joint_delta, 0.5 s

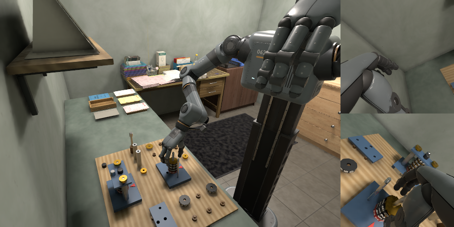R joints 14 55 -55 117 6 -62 73, 496 -181 104, 1 1 -100, 100 -4 1, 58, tips 16 9 124, 27 84 125, 6 84 125, -13 40 66. L joints 153 73 -131 112 107 -57 56, 579 180 586, 0 0 -100, -100 -1 0, 96, tips 17 13 122, 29 -106 123, 6 -107 125, -18 -107 121. Torso joints 829. Base. Camera 917 281 674, -57 -66 -48, -76 65 1

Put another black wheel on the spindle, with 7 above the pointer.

R538515520567549409515499t500501500i500500500m500500500r500500500 L499500501497502499497500 T499 B500500500
